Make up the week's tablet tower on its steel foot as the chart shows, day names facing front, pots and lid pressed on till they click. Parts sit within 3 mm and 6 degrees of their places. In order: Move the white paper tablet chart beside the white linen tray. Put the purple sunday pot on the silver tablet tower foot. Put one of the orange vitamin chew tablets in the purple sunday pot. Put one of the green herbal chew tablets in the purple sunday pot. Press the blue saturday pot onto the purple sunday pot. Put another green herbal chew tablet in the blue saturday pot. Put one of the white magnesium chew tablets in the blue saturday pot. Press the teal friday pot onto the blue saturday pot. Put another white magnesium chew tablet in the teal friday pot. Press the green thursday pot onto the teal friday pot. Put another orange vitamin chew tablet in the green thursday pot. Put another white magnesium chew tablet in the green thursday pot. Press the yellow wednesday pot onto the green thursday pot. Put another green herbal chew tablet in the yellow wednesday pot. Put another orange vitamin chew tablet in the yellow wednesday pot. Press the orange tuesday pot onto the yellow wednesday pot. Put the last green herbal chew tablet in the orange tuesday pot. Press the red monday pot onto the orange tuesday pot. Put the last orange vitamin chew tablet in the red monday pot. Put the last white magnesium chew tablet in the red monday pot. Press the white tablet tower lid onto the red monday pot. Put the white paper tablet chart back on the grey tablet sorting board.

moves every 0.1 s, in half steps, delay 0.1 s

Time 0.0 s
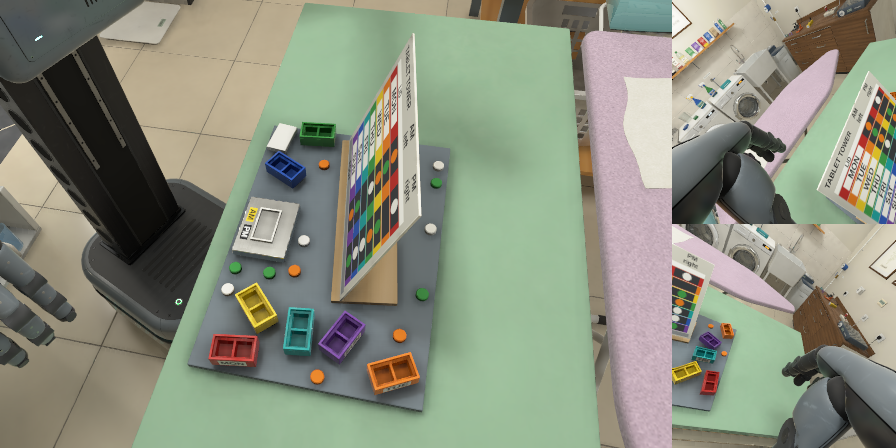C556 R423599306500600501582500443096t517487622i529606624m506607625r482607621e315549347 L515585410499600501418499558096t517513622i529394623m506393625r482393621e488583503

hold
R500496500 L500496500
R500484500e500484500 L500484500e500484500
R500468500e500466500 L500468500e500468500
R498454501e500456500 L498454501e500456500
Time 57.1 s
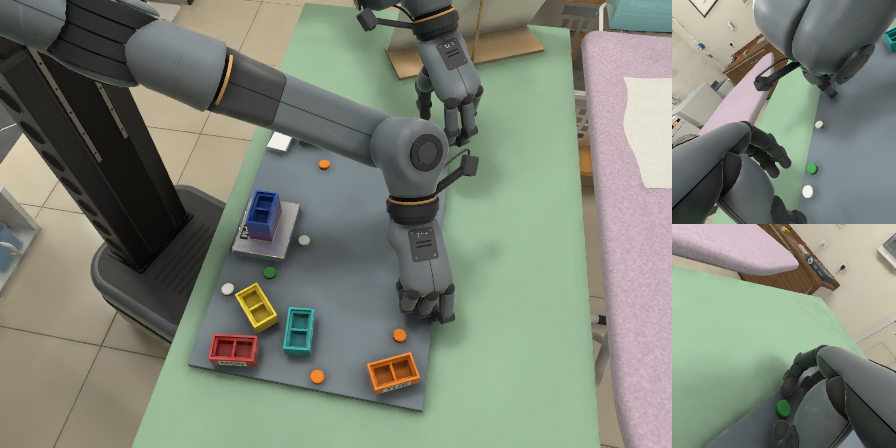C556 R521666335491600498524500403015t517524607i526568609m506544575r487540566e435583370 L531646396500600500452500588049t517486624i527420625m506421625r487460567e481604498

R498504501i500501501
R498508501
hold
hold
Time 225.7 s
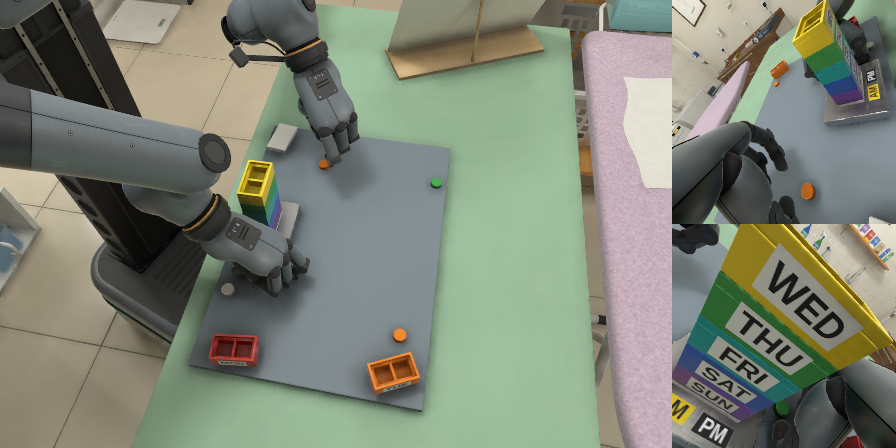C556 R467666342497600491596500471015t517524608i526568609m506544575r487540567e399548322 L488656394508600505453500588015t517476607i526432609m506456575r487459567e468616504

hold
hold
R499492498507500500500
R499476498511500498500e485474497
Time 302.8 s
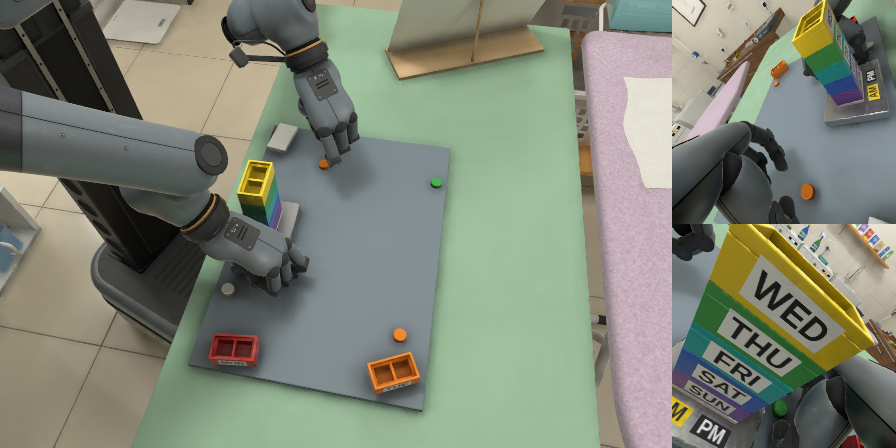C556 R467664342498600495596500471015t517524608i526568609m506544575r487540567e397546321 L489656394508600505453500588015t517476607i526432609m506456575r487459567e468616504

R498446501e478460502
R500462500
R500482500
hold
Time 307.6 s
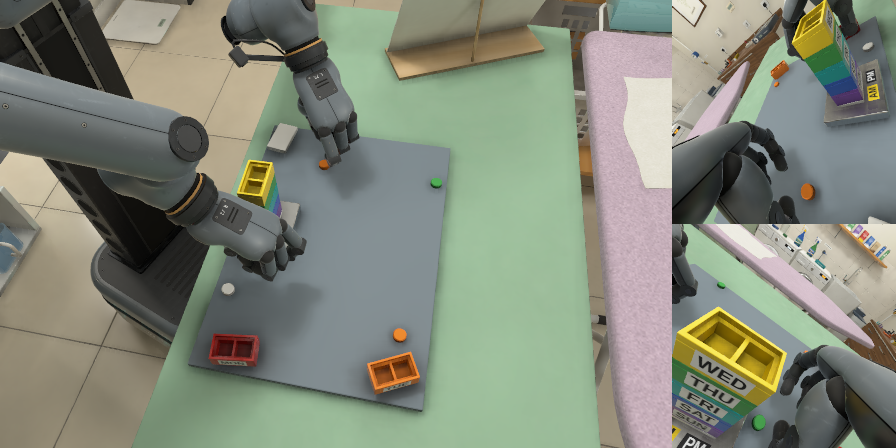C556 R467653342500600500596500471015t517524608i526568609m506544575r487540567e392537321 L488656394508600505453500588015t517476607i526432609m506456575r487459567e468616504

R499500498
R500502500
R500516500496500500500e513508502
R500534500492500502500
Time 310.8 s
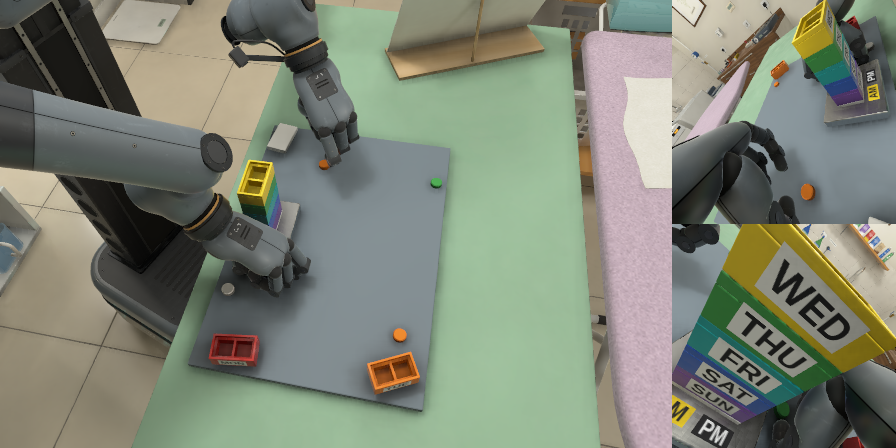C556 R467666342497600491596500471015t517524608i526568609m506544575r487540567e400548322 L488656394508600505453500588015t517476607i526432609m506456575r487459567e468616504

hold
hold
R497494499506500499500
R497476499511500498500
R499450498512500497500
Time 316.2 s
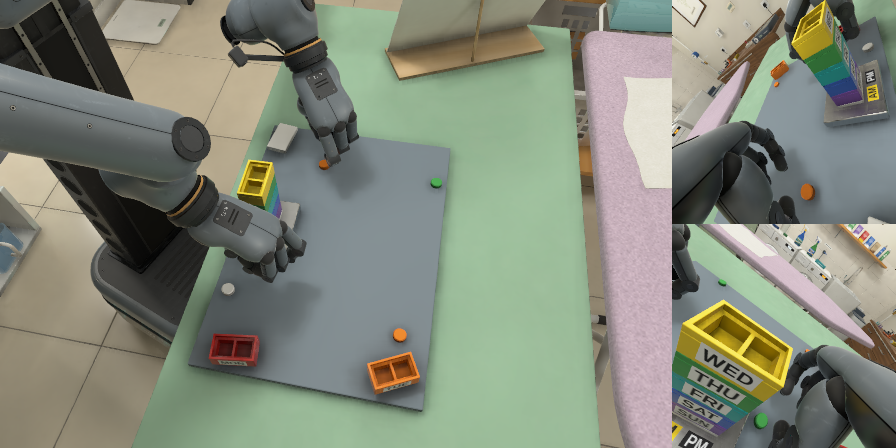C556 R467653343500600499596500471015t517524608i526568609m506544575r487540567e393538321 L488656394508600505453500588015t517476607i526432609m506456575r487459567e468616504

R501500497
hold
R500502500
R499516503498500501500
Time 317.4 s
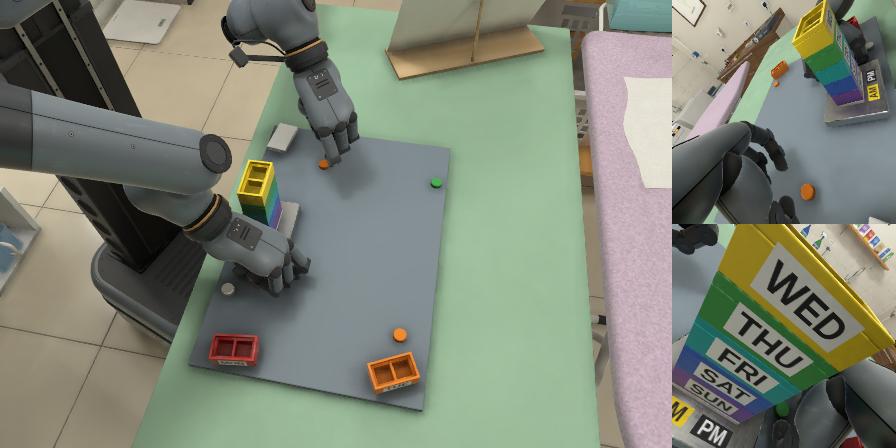C556 R467666342498600491596500471015t517524608i526568609m506544575r487540567e399548322 L488656394508600505453500588015t517476607i526432609m506456575r487459567e468616504

hold
hold
R497494499505500501500
R497476499512500500500
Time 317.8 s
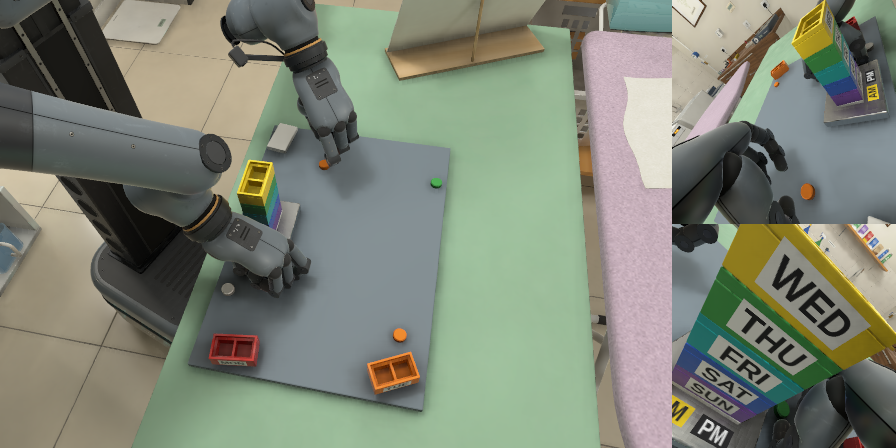C556 R467666342498600492596500471015t517525607i526568609m506544575r487540567e399548322 L488656395508600505453500588015t517476607i526432609m506456575r487459567e468616504

R501450497512500497500
R499436498510500497500
R500446500506500499500
R498464501
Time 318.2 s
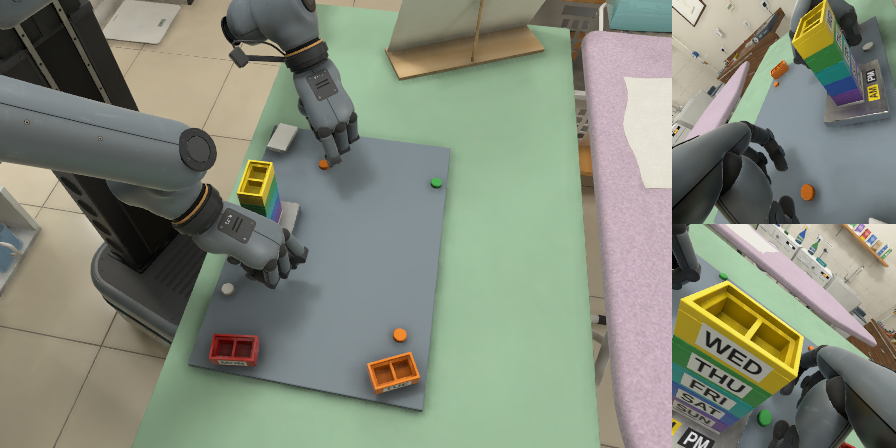C556 R467656342499600499596500471015t517524608i526569609m506544575r487540567e394541321 L488656394508600505453500588015t517476607i526432609m506456575r487459567e468616504

R502482499
hold
hold
hold
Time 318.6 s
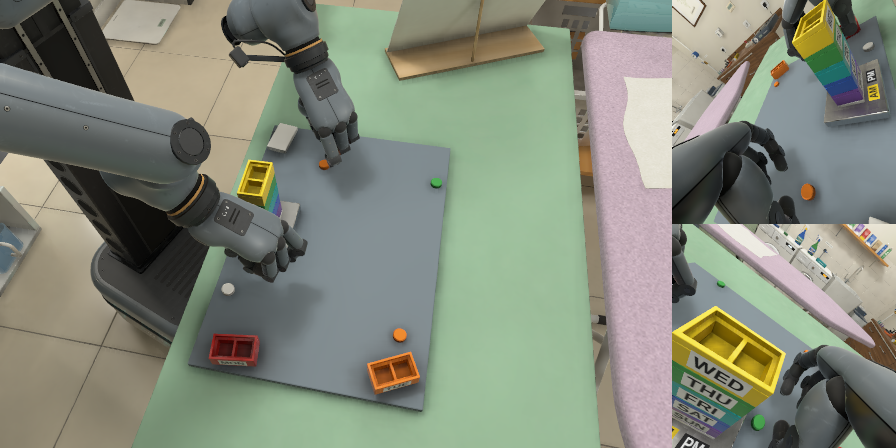C556 R467653342499600500596501471015t517524608i526569609m506544575r487540567e392537321 L489656394508600505453500588015t517476607i526432609m506456575r487459567e468616504

R499516503496500500500e513510502
R499534503491500501500e522524501
R499548503489500502500
R499554503489500502500
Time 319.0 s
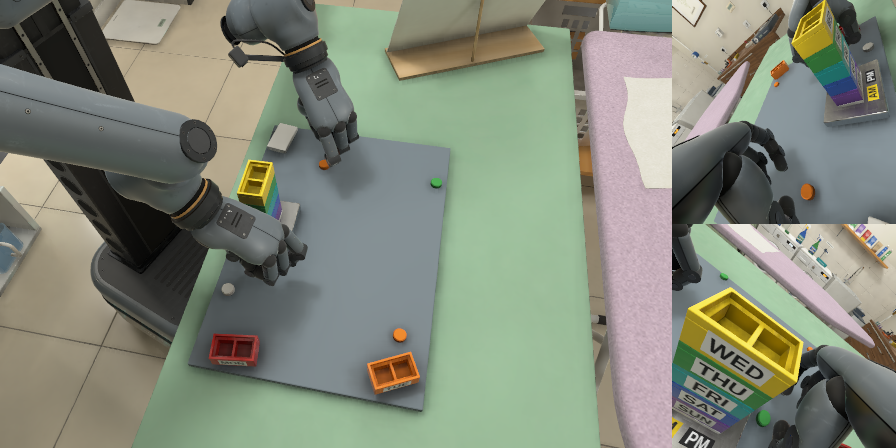C556 R467658342498600496596500471015t517524608i526569609m506544575r487540567e395540322 L488656394508600505453500588015t517476607i526432609m506456575r487459567e468616504

R499544503492500502500
R498530501496500500500
R500518500
R500512500
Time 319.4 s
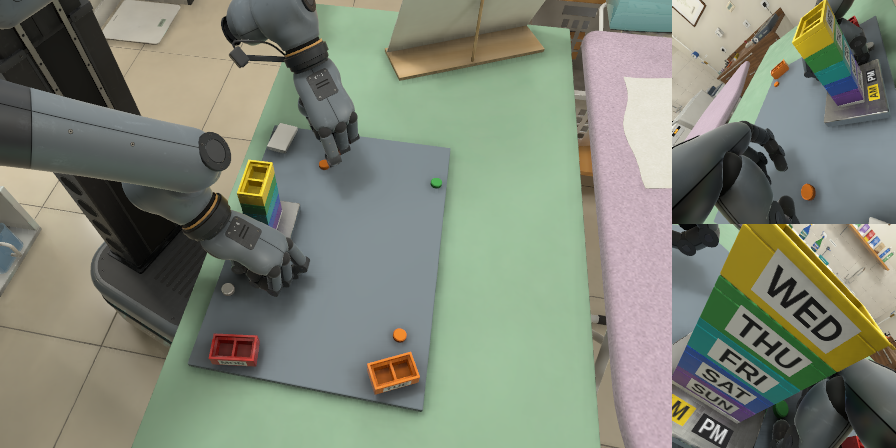C556 R467666342497600491596500471015t517524608i526568609m506544575r487540567e399547322 L488656394508600505453500588015t517476607i526432609m506456575r487459567e468616504

R498510501
hold
hold
R497492499504500500500
R497476499511500498500
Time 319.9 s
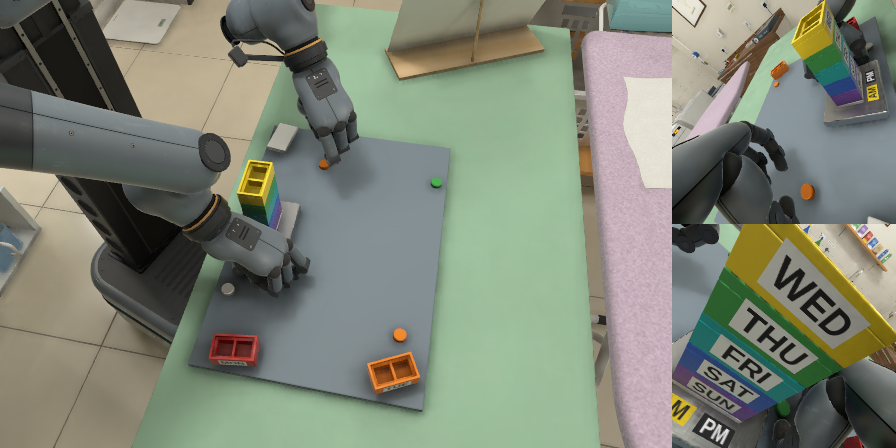C556 R467666342498600491596499471014t517525607i526568608m506544575r487540567e399548322 L488656394508600505453500588015t517476607i526432609m506456575r487459567e468616504

R501452497511500498500
R500438500511500498500
R500444500
R500462500
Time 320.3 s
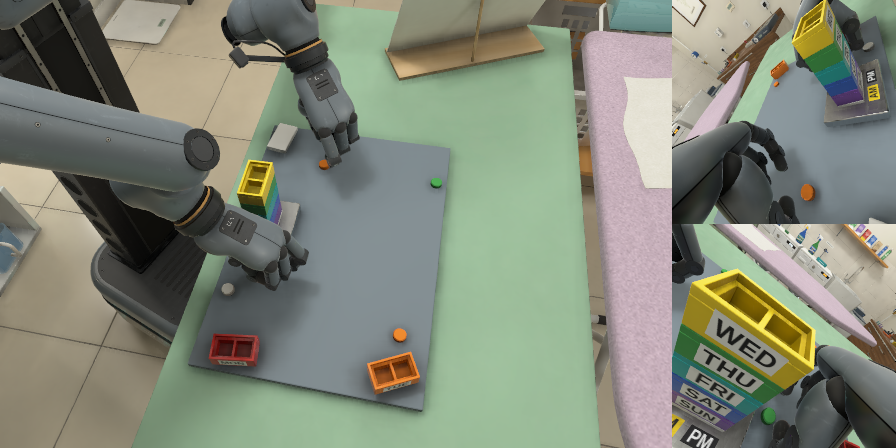C556 R467658342499600499596500471015t517524608i526568609m506544575r487540567e394541321 L488656394508600505453500588015t517476607i526432609m506456575r487459567e468616504

R500482500
R500496500
hold
hold
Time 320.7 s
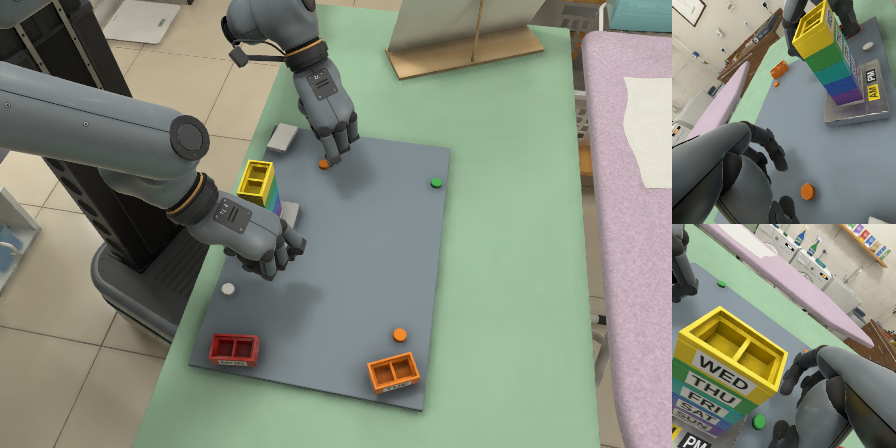C556 R467653342499600500596500471015t517524608i526568609m506544575r487540567e392537321 L488656394508600505453500588015t517476607i526432609m506456575r487459567e468616504

R501516502497498502500
R501534502492500502500
R501550502489500502500e529536502
R500554500491500501500e530538503
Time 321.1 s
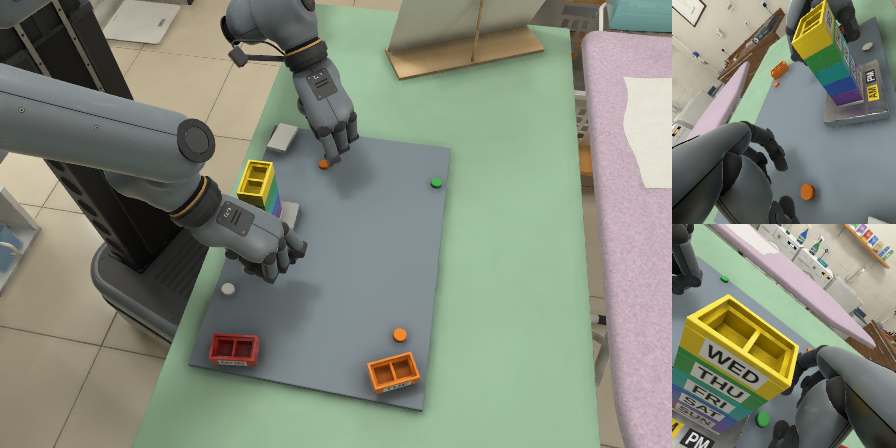C556 R467656343498600497596501471015t517524608i526568609m506544575r487540567e395540322 L488656394508600505453500588015t517476607i526432609m506456575r487459567e468616504

R500544500494500501500e523534503
R498530501496500500500
R498518501497500499500
R500512500
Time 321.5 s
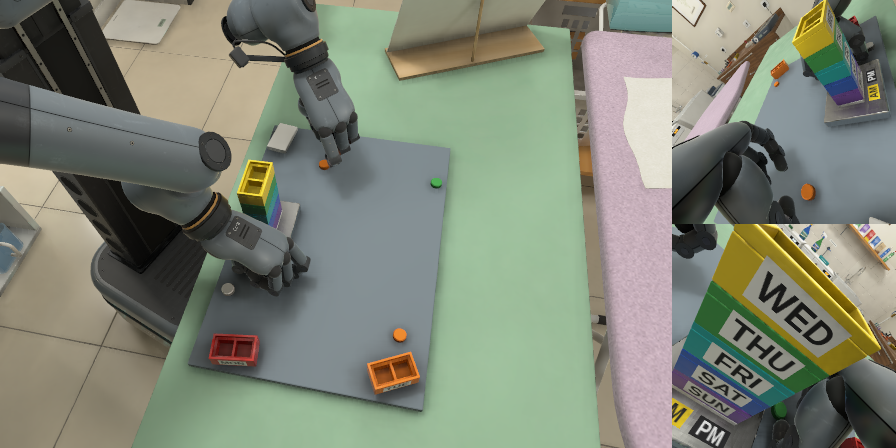C556 R467666342497600492596500472015t517524608i526568609m506544575r487540567e400547322 L489656394508600505453500588015t517476607i526432609m506456575r487459567e468616504

R500510500
hold
hold
R499492498505500501500
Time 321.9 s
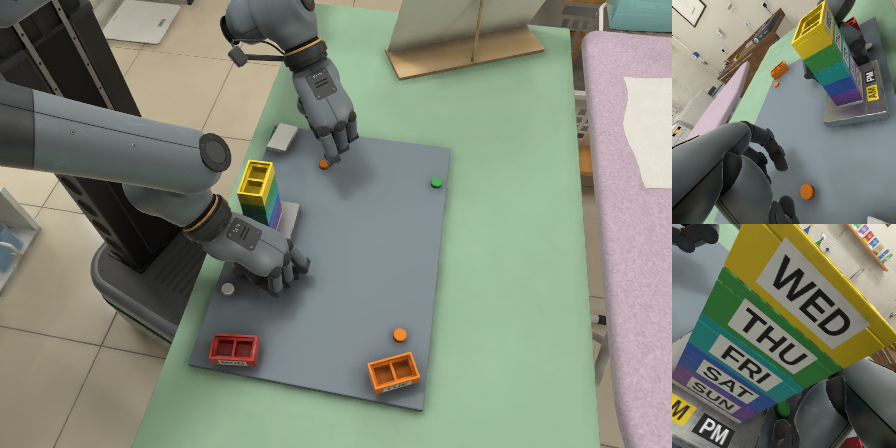C556 R467667342498600491596499472014t517525607i526568608m506544575r487540567e400548322 L488656395508600505453500588015t517476607i526432609m506456575r487459567e468616504

R499476498509500499500
R502452499511500498500
R498438501511500498500
R498444501
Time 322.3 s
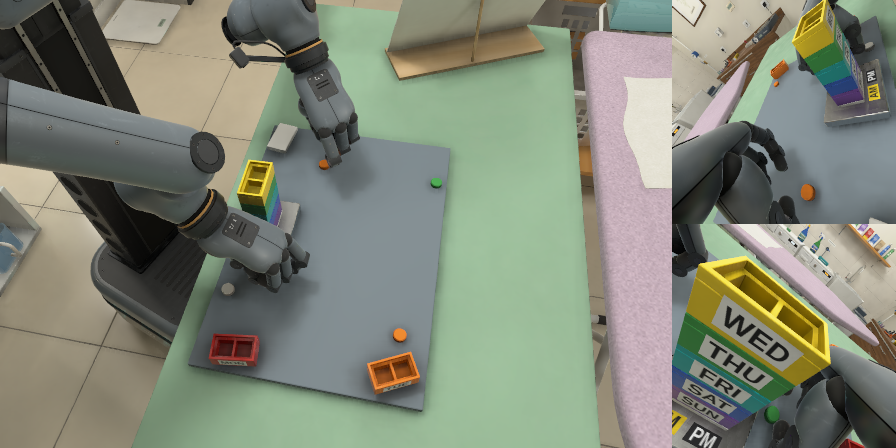C556 R467660342498600498596501471015t517524608i526568609m506544575r487540567e397544321 L489656394508600505453500588015t517476607i526432609m506456575r487459567e468616504

R500462500502500499500
R502482499
hold
hold
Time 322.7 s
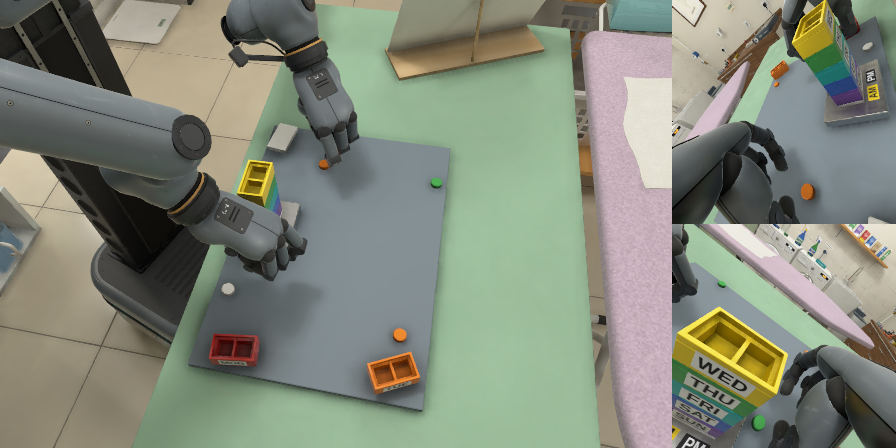C556 R467653342499600499596501471015t517524608i526568609m506544575r487540567e393537322 L488656394508600505453500588015t517476607i526432609m506456575r487459567e468616504

hold
R498516501497500502500
R498534501492500502500
R499550503491500501500
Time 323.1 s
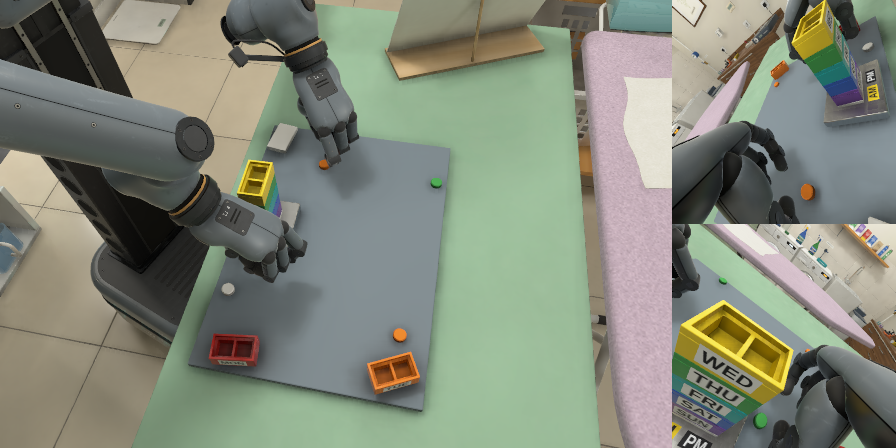C556 R467655343498600498596501471015t517524608i526568609m506544575r487540567e394538322 L488656394508600505453500588015t517476607i526432609m506456575r487459567e468616504

R500554500491500501500
R500544500494500501500
R498528501496500500500
R499518503e515514505
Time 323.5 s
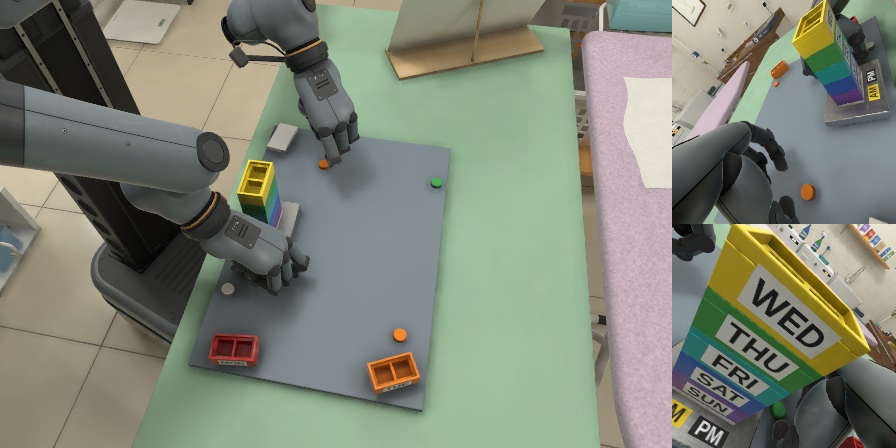C556 R467665342497600492596501472015t517524608i526568609m506544575r487540567e398546322 L489656394508600505453500588015t517476607i526432609m506456575r487459567e468616504

R498514501498500501500e512508505
hold
hold
hold
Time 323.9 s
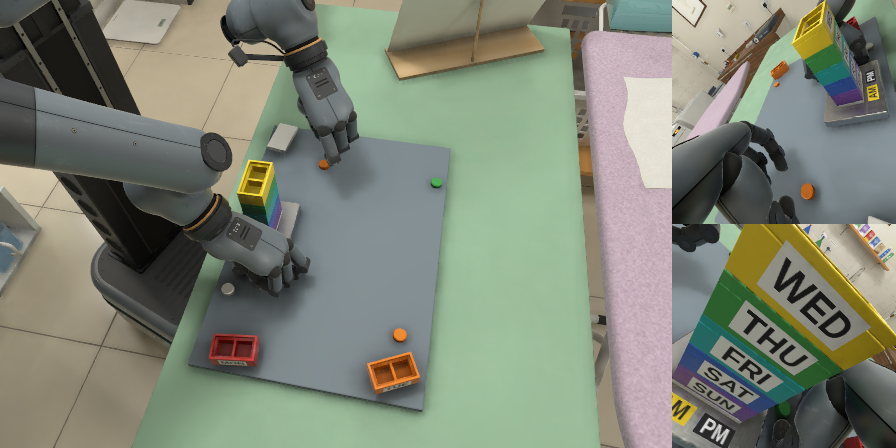C556 R467666343497600491596500472014t517525607i526568608m506544575r487540567e400548322 L488656395508600505453500588015t517476607i526432609m506456575r487459567e468615504

hold
R497494499506500499500
R497476499510500497500
R501450497511500496500
R499436498510500497500
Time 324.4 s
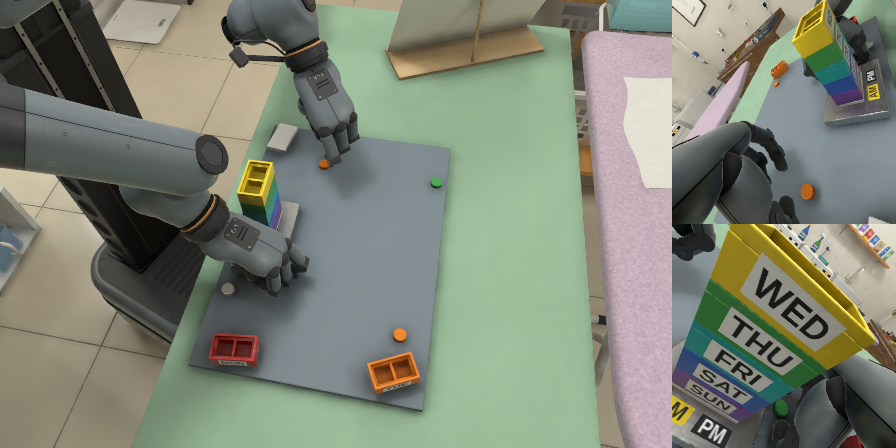C556 R467664343499600495596500471015t517524608i526568609m506544575r487540567e398546321 L489656394508600505453500588015t517476607i526432609m506456575r487459567e468616504

R498446501506500499500
R500464500
R502482499
hold
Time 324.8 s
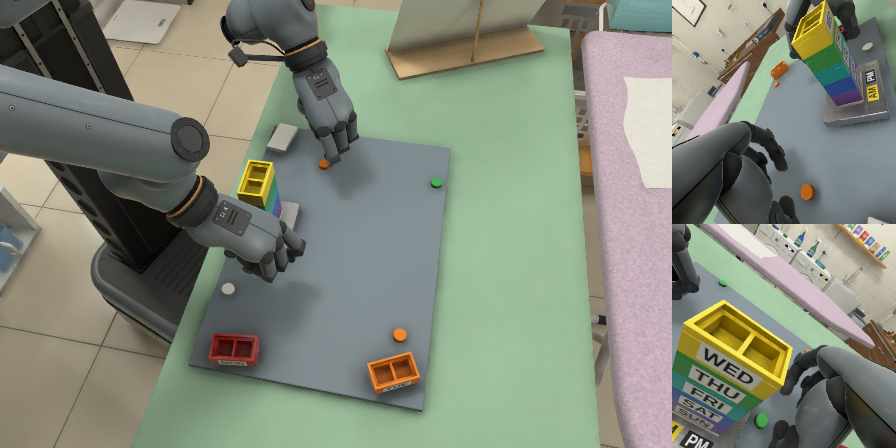C556 R467653343500600500596500471015t517524608i526569609m506544575r487540567e393538321 L488656394508600505453500588015t517476607i526432609m506456575r487459567e468616504

hold
hold
R498516501496500500500
R499534503492500502500
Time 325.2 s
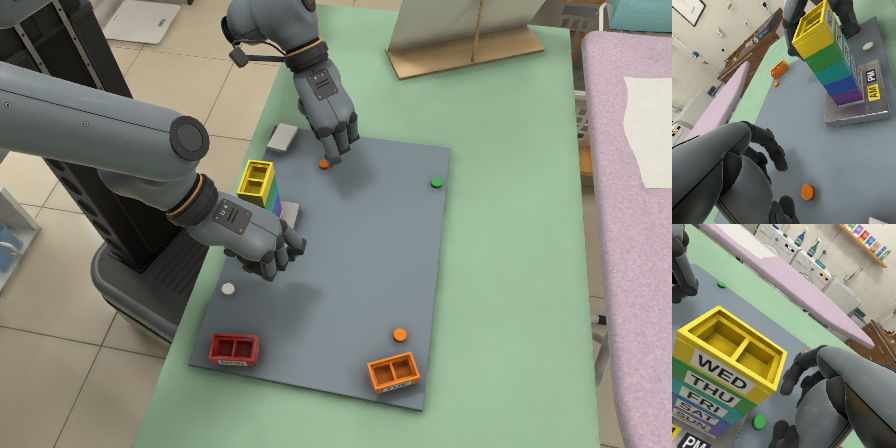C556 R467653342500600500596500471015t517524608i526569609m506544575r487540567e392537321 L488656394508600505453500588015t517476607i526432609m506456575r487459567e468616504

R501550502490500503500
R503554501490500503500
R500544500492500502500
R498528501494500501500
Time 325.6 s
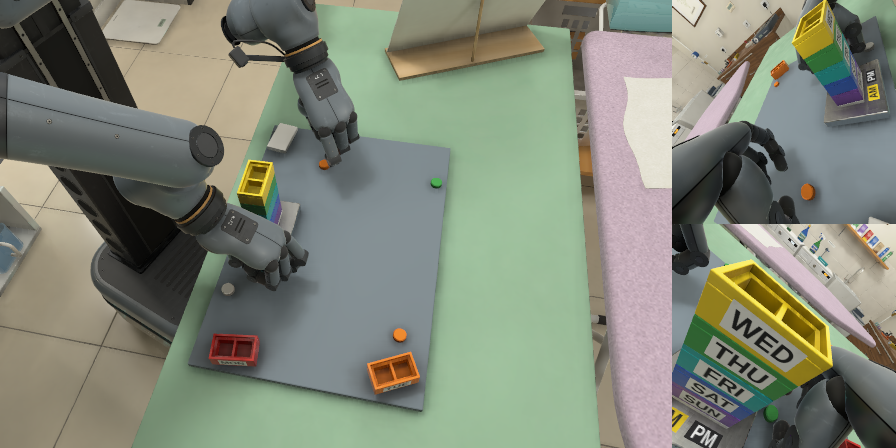C556 R467662342498600493596500472015t517524608i526569609m506544575r487540567e398544322 L488656394508600505453500588015t517476607i526432609m506456575r487459567e468616504

R498518501
R500514500
hold
hold
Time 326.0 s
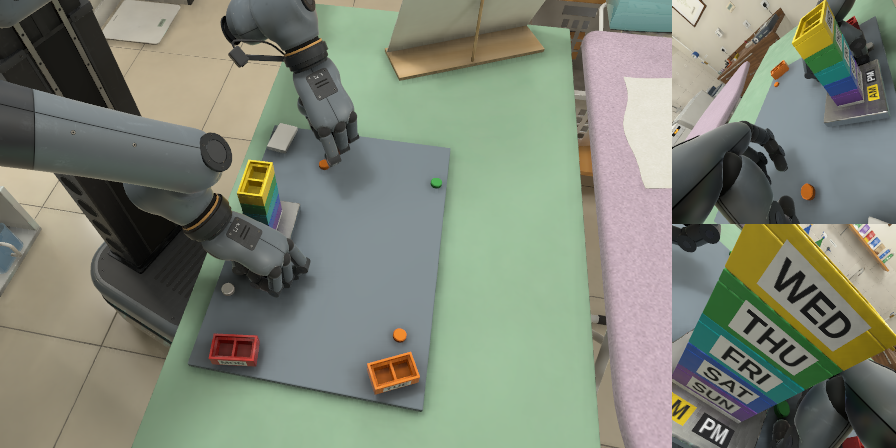C556 R467666342497600491596500472014t517525608i526568609m506544575r487540567e400548322 L488656394508600505453500588015t517476607i526432609m506456575r487459567e468615504

hold
R497494499506500499500
R497476499512500497500
R498452497512500497500
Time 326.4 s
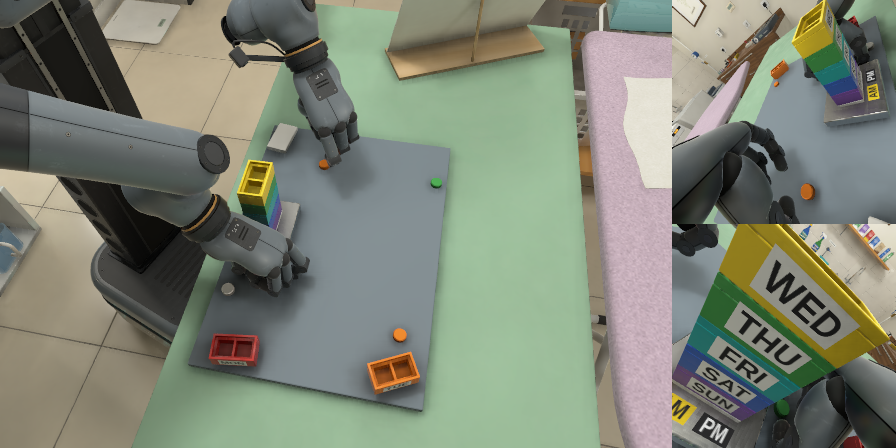C556 R467665342498600494596500472015t517524608i526568609m506544575r487540567e399548322 L488656394508600505453500588015t517476607i526432609m506456575r487459567e468616504

R499438498511500498500
R500444500506500499500
R500462500
R502482499
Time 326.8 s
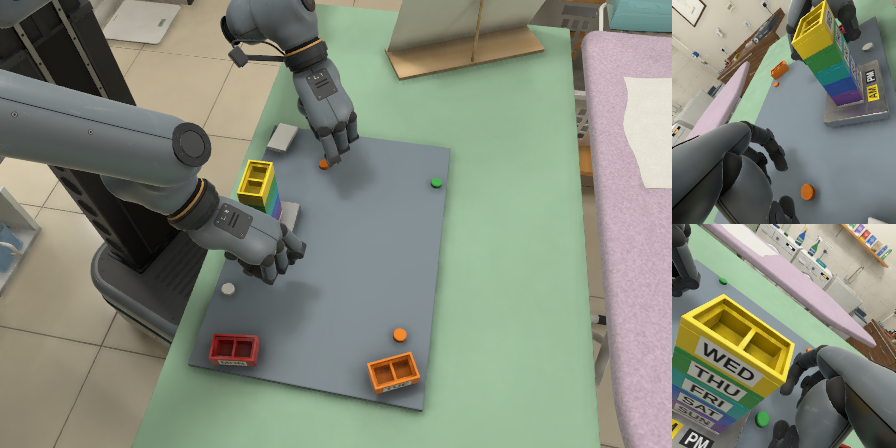C556 R467654342500600500596500472015t517524608i526568609m506544575r487540567e393539321 L488656394508600505453500588015t517476607i526432609m506456575r487459567e468616504

R500496500
hold
hold
R499516503496500500500
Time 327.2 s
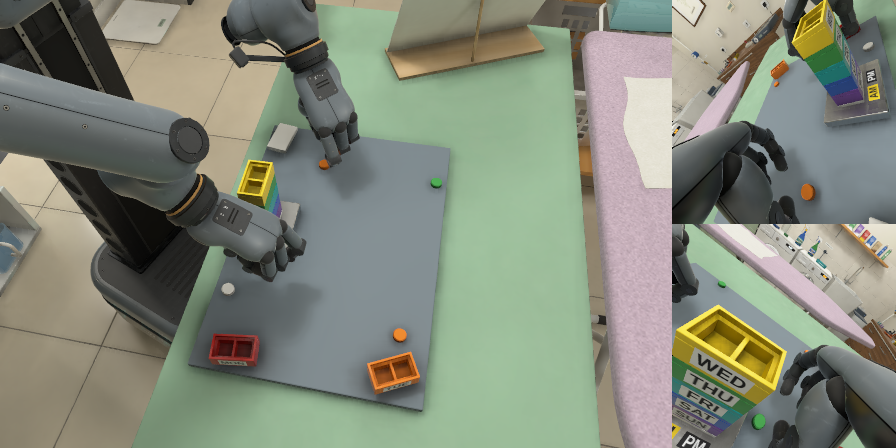C556 R467653342499600500596501472015t517524608i526568609m506544575r487540567e392537321 L488656394508600505453500588015t517476607i526432609m506456575r487459567e468616504

R501536502492500502500
R501550502492500502500
R501552502491500501500
R501544502491500501500
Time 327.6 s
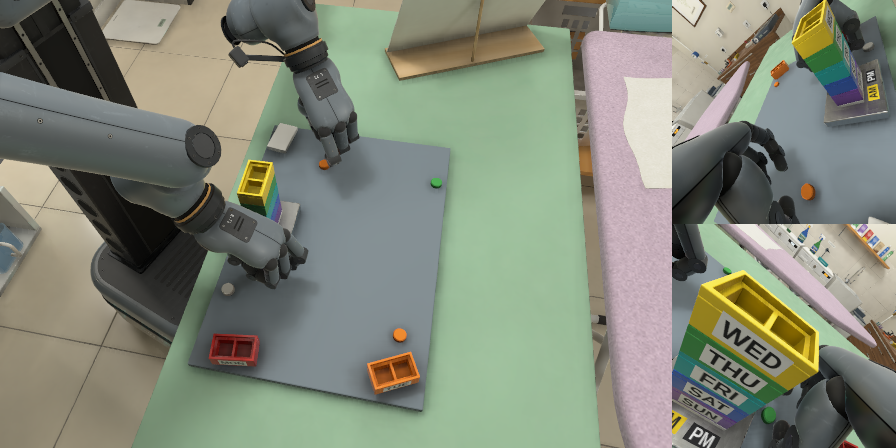C556 R467661342498600495596501472015t517524608i526568609m506544575r487540567e396542321 L488656394508600505453500588015t517476607i526432609m506456575r487459567e468616504

R501528502494500501500
R498518501
R498514501
hold
